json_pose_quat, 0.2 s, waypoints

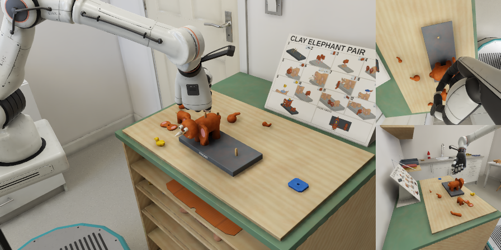R 651 -265 217, 60 71 -36, -25 -26 -93, 0, tips 24 52 154, 26 79 157, 9 64 89, -15 61 80, -31 59 72. Base. Camera 111 -1172 730, 38 77 -52, 86 -50 -11
{"arm": {"position": [0.651, -0.265, 0.217], "rotation": [0.535, -0.770, 0.293, -0.187], "gripper": 0.000, "thumb": [0.024, 0.052, 0.154], "index": [0.026, 0.079, 0.157], "middle": [0.009, 0.064, 0.089], "ring": [-0.015, 0.061, 0.080], "little": [-0.031, 0.059, 0.072]}, "base": [0.000, 0.000, 0.000]}

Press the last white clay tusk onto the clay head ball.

{"arm": {"position": [0.601, -0.276, 0.209], "rotation": [0.592, -0.675, 0.392, -0.200], "thumb": [0.025, 0.061, 0.151], "index": [0.028, 0.071, 0.152], "middle": [0.009, 0.063, 0.090], "little": [-0.030, 0.059, 0.072]}}
